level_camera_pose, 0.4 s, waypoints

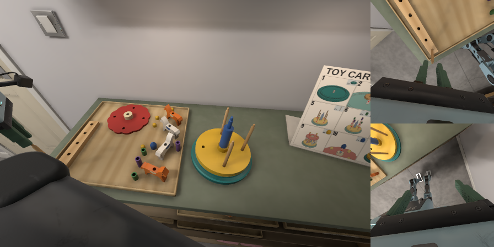R 304 127 6, 0 100 0, 92 0 -39, 110. L -427 313 247, 0 100 0, 61 0 -79, 22. Base. Head 23 46. Camera 490, 0 72 70, 100 0 0
R576532252500600500592500461110 L393578312500600500561500421022 B500500500 E500500

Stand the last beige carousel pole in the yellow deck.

L393592312499600500562500421022
